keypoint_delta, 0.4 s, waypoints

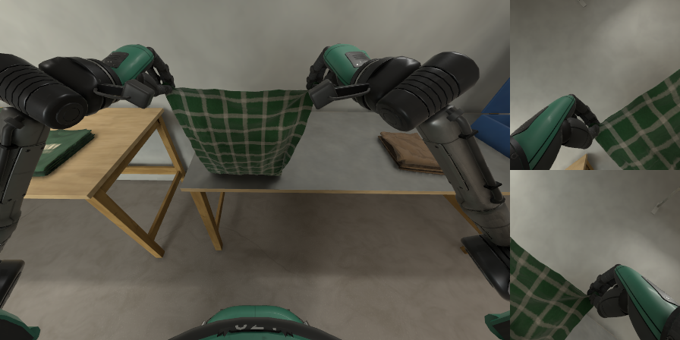R 134 141 398, -12 71 69, -12 -70 70, 0, tips 16 49 121, 24 56 126, 4 53 125, -12 49 122, -28 51 109. L -193 143 400, 12 72 68, -12 70 -71, 0, tips 13 -48 121, 17 -57 125, 4 -55 124, -12 -52 122, -28 -54 109. Base. Head 0 42. Camera 577, 0 71 70, 100 0 0

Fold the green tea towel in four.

R501431490498492507498491506t503527484i495478490m500492496r500500500l500500500 L499430491501494507501493506t508474484i503520491m501507497r500500500l500500500 B500500500 E499500
